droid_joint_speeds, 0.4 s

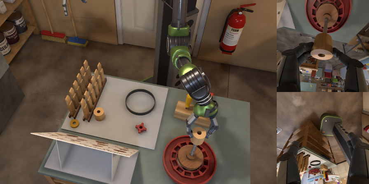R joints 40 0 114 36 -102 144, 389 -378 231, -19 25 -95, -96 -27 12, 126, tips 0 -75 146, 12 74 147, -12 74 147. L joints 60 17 100 -33 -87 -95, 330 742 290, 32 32 -89, -78 62 -6, 44, tips 0 31 145, 12 -30 146, -12 -31 147. Torso joints 837. Base. Camera 802 1046 1233, -32 -51 -80, -85 52 0

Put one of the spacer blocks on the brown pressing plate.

[0.00, 0.00, 0.00, 0.00, 0.00, 0.00, 0.00, 0.000, 0.000, 0.000, 0.000, 0.000, 0.000, 0.000, 0.000, 0.000, 0.00, -0.02, -0.08, 0.00, 0.06, 0.04, 0.77, 0.000, 0.000, 0.000, 0.000, 0.000, 0.000, 0.000, 0.000, 0.000, 0.000, 0.000, 0.000, 0.000]
